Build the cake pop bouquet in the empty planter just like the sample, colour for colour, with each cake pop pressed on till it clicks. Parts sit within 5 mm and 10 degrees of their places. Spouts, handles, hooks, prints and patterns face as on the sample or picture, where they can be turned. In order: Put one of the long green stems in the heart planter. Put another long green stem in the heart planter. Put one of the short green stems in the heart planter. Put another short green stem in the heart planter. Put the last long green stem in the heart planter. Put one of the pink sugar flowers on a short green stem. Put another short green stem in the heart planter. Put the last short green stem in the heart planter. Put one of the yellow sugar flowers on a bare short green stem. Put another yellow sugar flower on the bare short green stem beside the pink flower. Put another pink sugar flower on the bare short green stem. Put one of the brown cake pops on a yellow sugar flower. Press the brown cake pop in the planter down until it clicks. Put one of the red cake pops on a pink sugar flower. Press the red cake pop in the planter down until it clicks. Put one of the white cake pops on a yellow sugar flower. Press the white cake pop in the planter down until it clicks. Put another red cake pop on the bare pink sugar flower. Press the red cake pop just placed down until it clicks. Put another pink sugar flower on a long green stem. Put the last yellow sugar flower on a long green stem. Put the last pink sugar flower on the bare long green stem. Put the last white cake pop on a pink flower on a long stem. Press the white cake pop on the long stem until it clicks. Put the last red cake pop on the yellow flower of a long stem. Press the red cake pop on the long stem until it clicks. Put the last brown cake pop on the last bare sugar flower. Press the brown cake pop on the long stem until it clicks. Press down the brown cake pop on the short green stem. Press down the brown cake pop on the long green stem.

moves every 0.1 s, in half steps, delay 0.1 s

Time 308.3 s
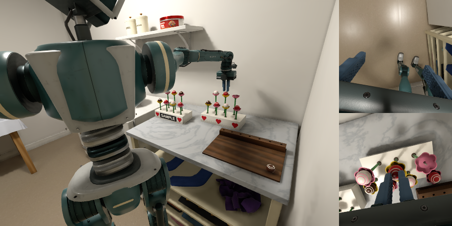C522 R591570506508599509576500435013e517509474 L328559446500600500592500538110e313518374

R500518503
R501520501
R501520501
hold
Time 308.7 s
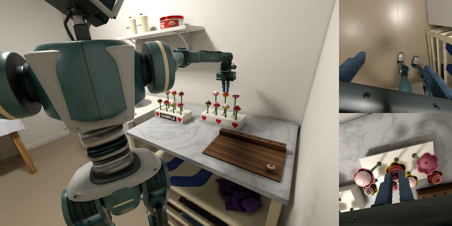C522 R591572506508599510576500435013e517510474 L327559446500600501592500538110e313518374

R500518503499500501500
hold
hold
R501512501
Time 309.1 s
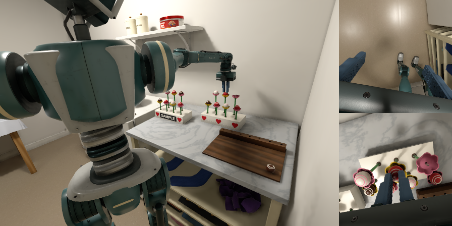C522 R591572506509599509576499435013e517510474 L327559446500600501592500538110e313518374

R500508500
R502506496
R502506493
hold
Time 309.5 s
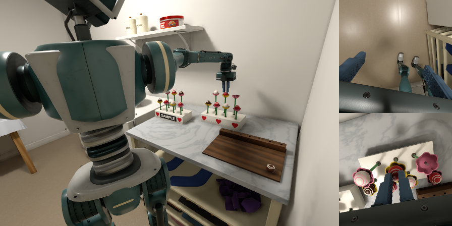C522 R591572506508599509576500435013e517510475 L327559446500600500592500538110e313518374

R500504500
R500504506
R500506511
R500506511
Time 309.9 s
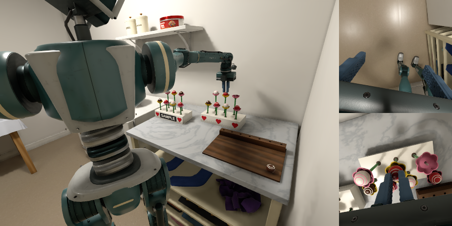C522 R591572506508599509576500435013e517510475 L327559446500600501592500538110e313518374

R501506510
hold
hold
R500502500
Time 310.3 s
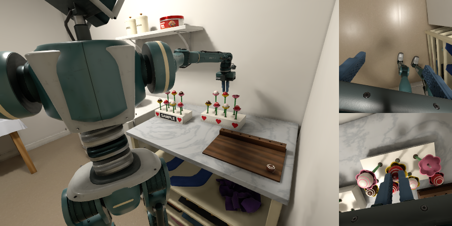C522 R591572508508599509576500435013e518510474 L327559446500600501592500538110e313518374

R500498500
R500494500
R500486500
R500478500
R500478494500500500528
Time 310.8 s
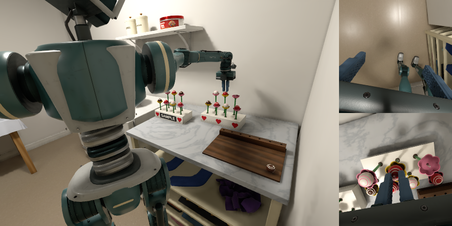C522 R591570508508599509576500435013e518510474 L328559446500600500592500538110e313518374

R502486470500498500500e490480501
R503498442500496500500
R503516417500494500500
R505530398500494500500
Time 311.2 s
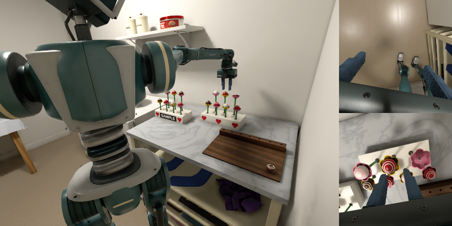C522 R591567501508599509577500436036e516506475 L327559446500600500592500538110e313518374

R505538390500494500500
R505538387500494500500e509498497
R504538386500494500500e520500495
R504538386499494501500e528504492
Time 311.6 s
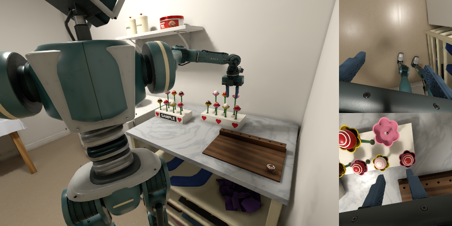C522 R593575478507599510580500440041e515506475 L328559446500600500592500538110e313518374

R505538387497492500500e534506489
R505538387499492499500
R505538387500494500500
R505538387500494500500
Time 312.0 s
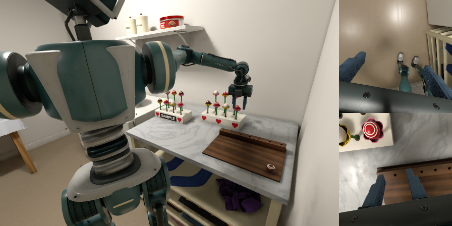C522 R593583453507599510583500444041e522507473 L328559446500600500592500538110e313518374

R507538388500494500500
R504538388499494501500
R505538387499492501500
R505538387499492499500
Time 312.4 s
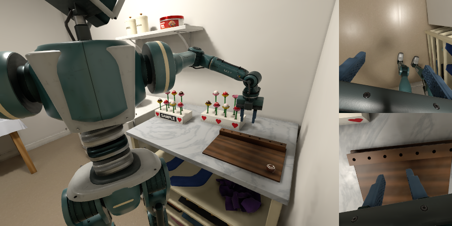C522 R595592428506599511585501448041e536511466 L327559446500600500592500538110e313518374

R507538388499494499500
R504538388500494500500
R504538388500494500500
R505536393500494500500
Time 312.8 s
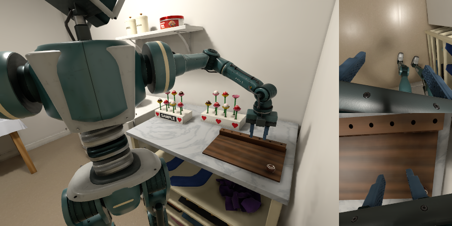C522 R596600403506599511588500452041e552514452 L327559446500600500592500538110e313518374

R505530407499494499500
R503524422499496499500
R501518446
R501510469500498500500
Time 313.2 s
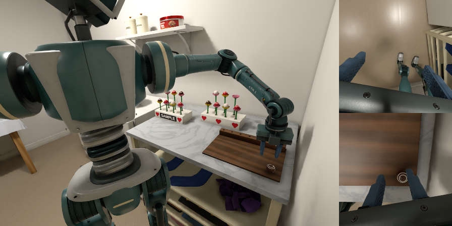C522 R597607382505599511590500456041e564516434 L328559446500600500592500538110e313518374

R502504487
hold
hold
hold
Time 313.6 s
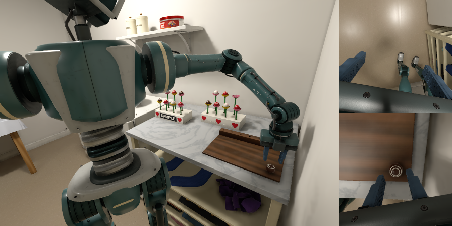C522 R597609378505599511590500457041e566516430 L327559446500600500592500538110e313518374

hold
R500510500
R499524501
R499536501
R500544500499500501497
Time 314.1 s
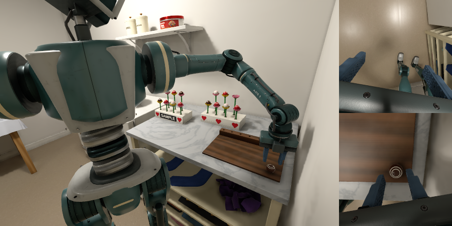C522 R597611378505599511590500457041e566516429 L327559446500600500592500538110e313518374

R500538500
R500524500499500499497
R500512500
R501502499500500500497
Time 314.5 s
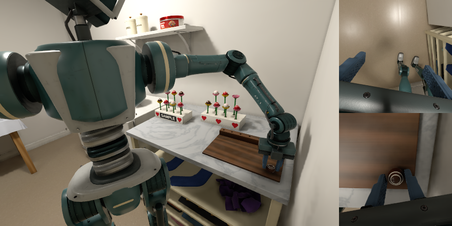C522 R597619378505599511590500457035e568517425 L328559446500600500592500538110e313518374

hold
R500500500500500500497
hold
hold
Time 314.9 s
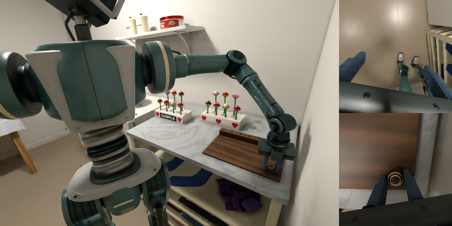C522 R597619378505599511590500457031e568517424 L328559446500600500592500538110e313518374

R500490500500500500497
R500474500
R500452503
R500434514500500500497
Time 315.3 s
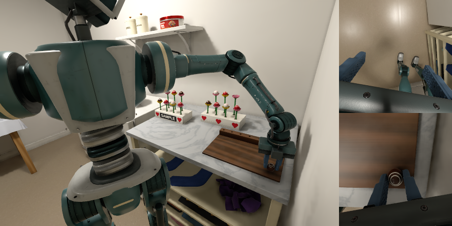C522 R597617378505599510590500457028e568517426 L328559446500600500592500538110e313518374

R505430545500502500500
R507436579500506500500
R508446601501508501497
R509454608501508501500
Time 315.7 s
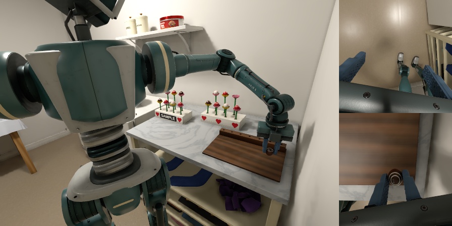C522 R597602387506599510589500455027e561515441 L328559446500600500592500538110e313518374

R509458611500508500500
R509458611500506500500
R509458611500506500500
R510458609500508500497
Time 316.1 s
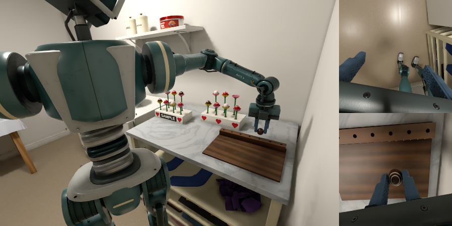C522 R599592412506599510587500450026e547514458 L328559446500600500592500538110e313518374

R509458611501508501500
R509458611501508501500
R510458609500508500500
R510458609500508500500
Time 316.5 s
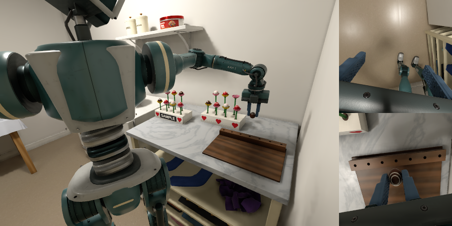C522 R601583436506599509583500445025e534512467 L328559446500600500592500538110e313518374

R509458611500508500500
R509460611500506500500
R510464612503506500500
R512470613503508500500
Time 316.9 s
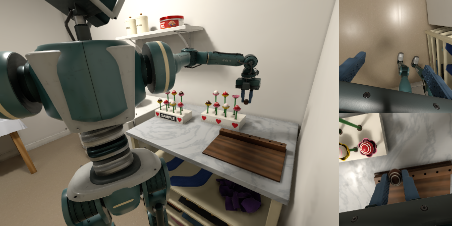C522 R604573460507599508580499440025e527510471 L327559446500600500592500538110e313518374

R510478615500506500500
R509486611500506500500
R509492596
R508496578501504499500
